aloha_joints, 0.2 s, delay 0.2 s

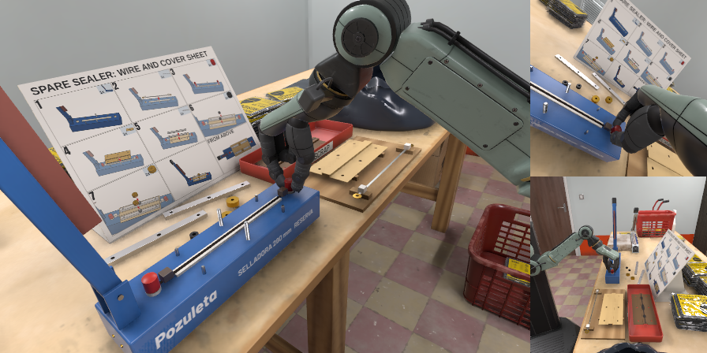R joints -76 10 114 -9 -88 13, 224 518 83, 0 0 -100, 50 87 0, 0, tips 18 43 148, 24 71 150, 8 52 83, -13 48 74. Torso joints 632. Base. Camera -238 407 352, 83 28 -48, 27 -96 -9
[-1.325, 0.181, 1.987, -0.162, -1.544, 0.229, 0.00, 0.018, 0.043, 0.148, 0.024, 0.071, 0.150, 0.008, 0.052, 0.083, -0.013, 0.048, 0.074, 0.632, 0.000, 0.000, 0.000]

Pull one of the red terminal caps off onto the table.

[-1.327, 0.186, 1.992, -0.173, -1.550, 0.232, 0.00, 0.025, 0.073, 0.135, 0.026, 0.045, 0.138, 0.008, 0.052, 0.078, -0.013, 0.050, 0.070, 0.632, 0.000, 0.000, 0.000]
